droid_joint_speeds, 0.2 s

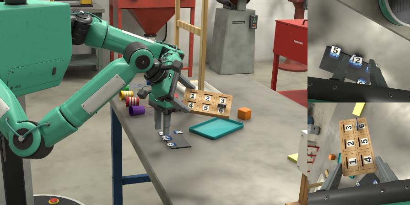R joints 53 -1 -36 89 -134 81 44, 678 127 209, 36 67 -65, 28 -74 -62, 70. L joints 60 46 -67 113 72 -98 130, 520 217 45, -1 1 -100, -93 37 1, 42. Torso joints 528. Camera 1308 -873 581, -57 76 -31, 79 61 1

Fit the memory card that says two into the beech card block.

[0.00, 0.00, 0.00, 0.00, 0.00, 0.00, 0.00, 0.45, -0.05, 0.00, -0.02, -0.03, -0.05, 0.05, -0.02, 0.73, -0.001]
